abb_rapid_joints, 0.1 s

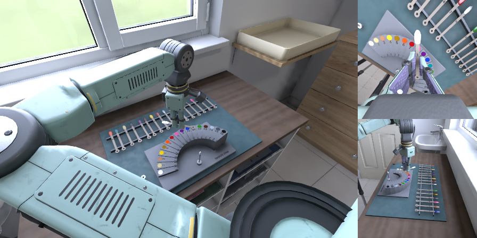R joints -43 106 84 119 73 88 63, 622 -132 120, 1 0 -100, 65 -76 0, 7. Torso joints 609. Base. Camera 273 91 546, 60 -38 -70, -57 -82 -3
MoveAbsJ [-43.0,106.0,83.8,118.8,73.5,87.6,63.4], vmax, fine, tool0;
g_MoveTo 7.2;
Set_torso [609.1];
Set_base [0.0,0.0,0.0];

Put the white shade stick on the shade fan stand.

MoveAbsJ [-48.1,107.4,82.0,125.9,71.3,86.2,51.3], vmax, fine, tool0;
g_MoveTo 0.0;
